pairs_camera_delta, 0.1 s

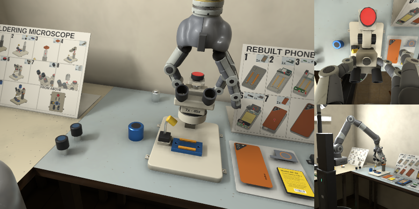R 96 -38 522, -1 82 57, 97 14 -18, 51, tips 0 -38 176, 30 99 175, 0 36 178, -30 95 176. Base. Camera 407, 5 -88 -47

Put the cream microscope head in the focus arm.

position x=+0 y=-1 z=+0 rotation rx=-0.1 ry=+0.0 rz=+0.0 grip=-14 thumb thumb_x=+0 thumb_y=+6 thumb_z=-1 index index_x=+0 index_y=+0 index_z=+0 middle middle_x=+0 middle_y=-10 middle_z=-2 ring ring_x=+0 ring_y=+1 ring_z=-1 | base forward=+0 left=+0 turn_left=+0.0
